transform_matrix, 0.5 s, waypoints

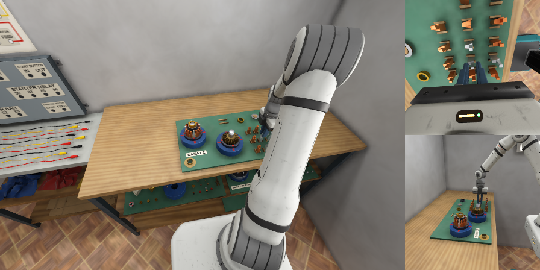R 496 -252 76, 0 0 -100, -100 -2 0, 15. Base. Camera 1 137 680, 66 -11 -74, -17 -99 0
matrix: 0.022 -1.000 -0.003 0.496 -1.000 -0.022 0.004 -0.252 -0.004 0.003 -1.000 0.076; gripper: 0.015
base: 0.000 0.000 0.000

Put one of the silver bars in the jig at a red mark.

matrix: 0.022 -1.000 -0.003 0.496 -1.000 -0.022 0.003 -0.252 -0.004 0.003 -1.000 0.076; gripper: 0.000
